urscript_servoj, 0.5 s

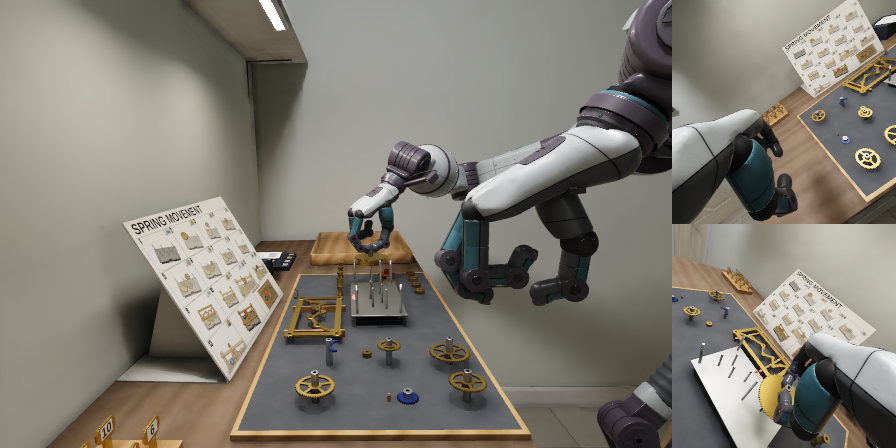R joints 90 48 -64 113 -129 68 -143, 745 -109 128, 6 3 -100, 90 43 7, 0, tips 25 43 134, 27 67 136, 9 56 78. L joints 60 87 -27 118 74 -63 28, 637 473 211, 0 0 -100, -100 9 0, 18, tips 24 -32 133, 26 -85 135, 8 -55 93. Torso joints 427. Base. Camera 794 851 357, 3 -99 -16, -100 -2 -3
servoj([1.5788, 0.8306, -1.1135, 1.9788, -2.2464, 1.1834, -2.5020]) # right
rq_move(255) # right
set_thumb([0.025, 0.043, 0.134]) # right
set_index([0.027, 0.067, 0.136]) # right
set_middle([0.009, 0.056, 0.078]) # right
servoj([1.0517, 1.5165, -0.4730, 2.0591, 1.2847, -1.0919, 0.4835]) # left
rq_move(217) # left
set_thumb([0.024, -0.032, 0.133]) # left
set_index([0.026, -0.085, 0.135]) # left
set_middle([0.008, -0.055, 0.093]) # left
set_torso([0.427])
set_base([0.000, 0.000, 0.0000])

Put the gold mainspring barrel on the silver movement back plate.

servoj([1.5603, 0.7990, -1.1171, 2.0091, -2.3931, 1.3080, -2.2670]) # right
set_thumb([0.028, 0.058, 0.127]) # right
set_index([0.031, 0.054, 0.128]) # right
set_middle([0.009, 0.055, 0.079]) # right
rq_move(218) # left
set_thumb([0.024, -0.031, 0.133]) # left
set_index([0.026, -0.084, 0.135]) # left
set_middle([0.009, -0.055, 0.093]) # left
set_base([0.000, 0.000, -0.0002])
